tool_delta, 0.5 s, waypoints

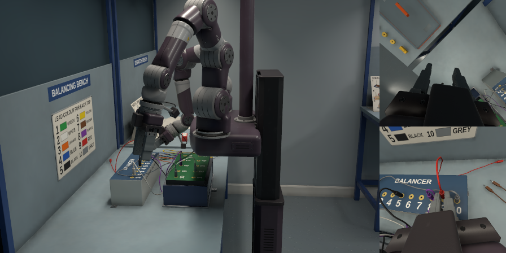R -196 549 1796, -80 58 -12, -14 2 99, 10. L -146 357 1122, -23 97 -11, -48 -1 88, 50. Base. Camera 696, 0 24 97, 100 2 0

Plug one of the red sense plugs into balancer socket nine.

R490499507500500500490 L499499500500500500500
